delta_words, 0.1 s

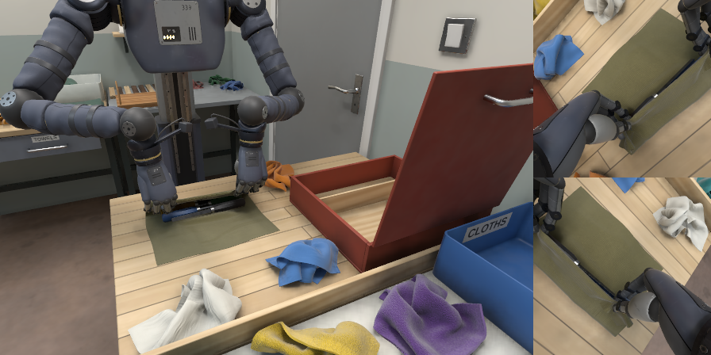R -252 444 704, -22 86 47, 51 51 -70, 0, tips 17 44 125, 22 56 127, 7 51 127, -13 47 121, -28 49 109. L -69 444 788, -21 86 47, -19 -51 84, 0, tips 21 -50 124, 27 -61 127, 5 -40 121, -13 -46 121, -27 -49 109. Base. Camera 1304, 0 46 89, 100 -1 0

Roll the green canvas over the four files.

R right 5 down 6 near 10 tipaway 2t503540478i497476489m497487492r500501500l500501500 L right 4 down 6 near 10 tipaway 2 open 1t499468481i493524490m499502499r500500500l500500500 B500500500
